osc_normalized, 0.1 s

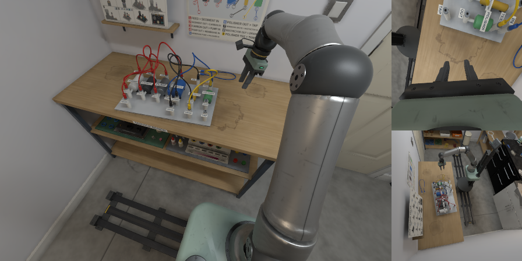R 605 156 1007, -8 19 -98, 90 44 1, 36. Base. Camera 2 173 1421, 56 19 -80, 32 -95 0

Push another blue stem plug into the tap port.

[0.000, 0.000, 0.000, 0.000, 0.000, 0.000, 0.35, -0.002, 0.080, 0.000]
